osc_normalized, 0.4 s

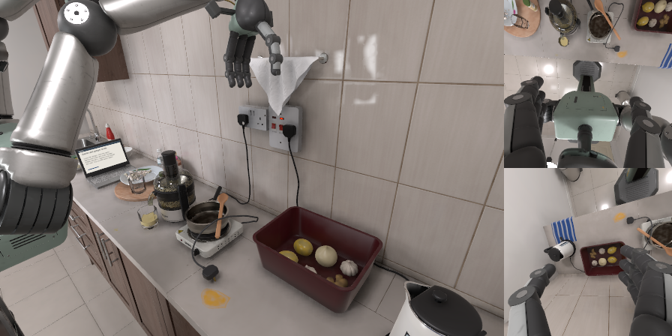R 487 -423 654, -16 -22 -96, 13 96 -24, 100, tips 0 -61 145, 23 57 147, 0 57 147, -23 57 147. L 337 8 732, 0 0 -100, 0 -100 0, 126, tips 0 76 145, 23 -74 147, 0 -74 147, -23 -74 147. Camera 52 -816 698, 66 63 -41, 68 -73 -5

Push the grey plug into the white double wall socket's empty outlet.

[-0.066, -0.296, -0.127, -0.303, 0.243, -0.251, -0.18, 0.000, 0.052, 0.005, 0.000, -0.086, 0.003, 0.000, -0.086, 0.003, 0.000, -0.086, 0.003, 0.001, -0.001, 0.000, 0.000, 0.000, 0.000, -1.00, 0.000, 0.000, 0.000, 0.000, 0.000, 0.000, 0.000, 0.000, 0.000, 0.000, 0.000, 0.000]
